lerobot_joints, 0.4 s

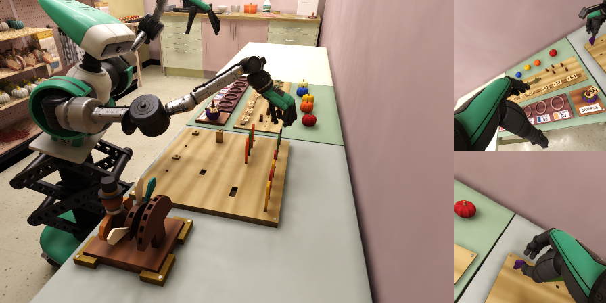R joints 112 19 -59 49 49 -79 44, 801 -171 89, 7 14 -99, 95 -30 2, 16, tips 15 31 125, 24 63 125, 6 63 126, -10 40 66, -21 39 59. L joints 155 47 -82 91 95 -104 45, 520 196 312, 0 0 -100, -100 0 0, 96, tips 15 12 123, 21 -106 124, 4 -106 125, -13 -107 122, -28 -104 102. Torso joints 86. Base. Camera 602 -1051 502, 2 86 -52, 100 -1 2
{"right_j1.pos": 111.7, "right_j2.pos": 18.6, "right_j3.pos": -59.3, "right_j4.pos": 48.5, "right_j5.pos": 49.0, "right_j6.pos": -79.1, "right_j7.pos": 44.1, "right_grip.pos": 17, "right_thumb_x.pos": 15.2, "right_thumb_y.pos": 31.3, "right_thumb_z.pos": 124.7, "right_index_x.pos": 23.5, "right_index_y.pos": 62.9, "right_index_z.pos": 125.3, "right_middle_x.pos": 6.3, "right_middle_y.pos": 62.6, "right_middle_z.pos": 125.6, "right_ring_x.pos": -10.2, "right_ring_y.pos": 40.5, "right_ring_z.pos": 66.1, "right_little_x.pos": -21.1, "right_little_y.pos": 39.0, "right_little_z.pos": 59.4, "left_j1.pos": 155.0, "left_j2.pos": 47.1, "left_j3.pos": -81.6, "left_j4.pos": 91.2, "left_j5.pos": 95.2, "left_j6.pos": -103.5, "left_j7.pos": 45.0, "left_grip.pos": 100, "left_thumb_x.pos": 15.1, "left_thumb_y.pos": 12.0, "left_thumb_z.pos": 123.1, "left_index_x.pos": 21.1, "left_index_y.pos": -105.7, "left_index_z.pos": 124.2, "left_middle_x.pos": 4.0, "left_middle_y.pos": -106.2, "left_middle_z.pos": 125.3, "left_ring_x.pos": -12.5, "left_ring_y.pos": -106.9, "left_ring_z.pos": 121.5, "left_little_x.pos": -28.1, "left_little_y.pos": -104.4, "left_little_z.pos": 102.2, "t1.pos": 86.5, "forward.pos": 0.0, "left.pos": 0.0, "turn_left.pos": 0.0}

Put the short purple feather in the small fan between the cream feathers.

{"right_j1.pos": 110.4, "right_j2.pos": 19.0, "right_j3.pos": -59.3, "right_j4.pos": 49.5, "right_j5.pos": 48.1, "right_j6.pos": -77.4, "right_j7.pos": 45.2, "right_grip.pos": 17, "right_thumb_x.pos": 15.3, "right_thumb_y.pos": 31.6, "right_thumb_z.pos": 124.7, "right_index_x.pos": 23.3, "right_index_y.pos": 62.3, "right_index_z.pos": 125.3, "right_middle_x.pos": 6.3, "right_middle_y.pos": 62.1, "right_middle_z.pos": 125.6, "right_ring_x.pos": -10.3, "right_ring_y.pos": 40.4, "right_ring_z.pos": 65.7, "right_little_x.pos": -21.0, "right_little_y.pos": 39.2, "right_little_z.pos": 58.7, "left_j1.pos": 155.0, "left_j2.pos": 47.1, "left_j3.pos": -81.6, "left_j4.pos": 91.1, "left_j5.pos": 95.3, "left_j6.pos": -103.5, "left_j7.pos": 45.0, "left_grip.pos": 100, "left_thumb_x.pos": 15.1, "left_thumb_y.pos": 12.0, "left_thumb_z.pos": 123.1, "left_index_x.pos": 21.1, "left_index_y.pos": -105.7, "left_index_z.pos": 124.2, "left_middle_x.pos": 4.0, "left_middle_y.pos": -106.2, "left_middle_z.pos": 125.3, "left_ring_x.pos": -12.5, "left_ring_y.pos": -106.9, "left_ring_z.pos": 121.5, "left_little_x.pos": -28.1, "left_little_y.pos": -104.4, "left_little_z.pos": 102.2, "t1.pos": 86.5, "forward.pos": 0.0, "left.pos": 0.0, "turn_left.pos": 0.0}
